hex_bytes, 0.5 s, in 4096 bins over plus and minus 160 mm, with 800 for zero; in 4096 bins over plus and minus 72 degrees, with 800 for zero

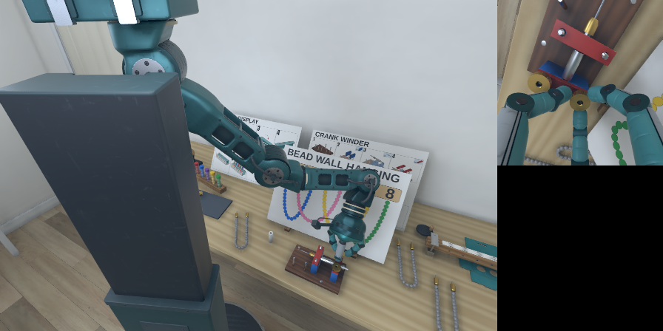R 264 657 490, 0 100 0, 54 0 84, 23, tips 0 -20 153, 17 10 153, -17 10 153. Base. Camera 738, -2 56 83, 100 3 0

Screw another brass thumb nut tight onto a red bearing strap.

8097FE7FD7FD7FA160CB08007E380283281B8047D2819802800800800
